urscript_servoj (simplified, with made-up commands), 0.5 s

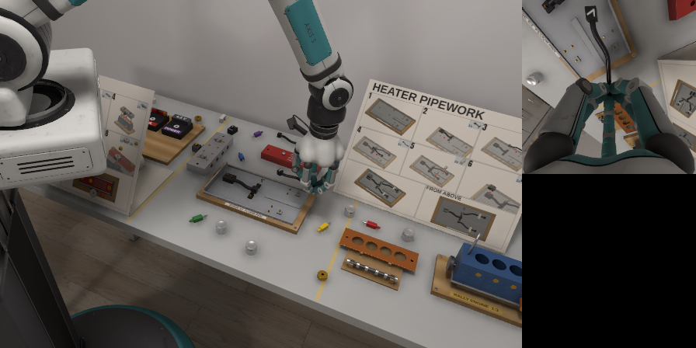R joints 1 50 100 0 30 36, 594 -10 97, 0 0 -100, 80 -60 0, 7, tips 0 -11 145, 12 -3 144, 8 9 146, -7 10 145, -10 -3 146. Torso joints 815. Base. Camera 208 -659 733, 28 72 -64, 95 -32 6
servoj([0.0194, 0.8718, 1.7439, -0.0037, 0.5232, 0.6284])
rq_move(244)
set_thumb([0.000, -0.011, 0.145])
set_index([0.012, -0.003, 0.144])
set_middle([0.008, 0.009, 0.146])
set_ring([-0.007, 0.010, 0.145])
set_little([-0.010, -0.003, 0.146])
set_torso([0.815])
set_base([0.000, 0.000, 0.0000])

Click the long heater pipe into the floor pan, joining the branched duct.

servoj([-0.0779, 0.9171, 1.7413, 0.0085, 0.4842, 0.2092])
rq_move(255)
set_thumb([0.000, -0.003, 0.140])
set_index([0.004, -0.008, 0.142])
set_middle([-0.010, -0.002, 0.133])
set_ring([0.003, -0.004, 0.134])
set_little([0.004, 0.010, 0.134])
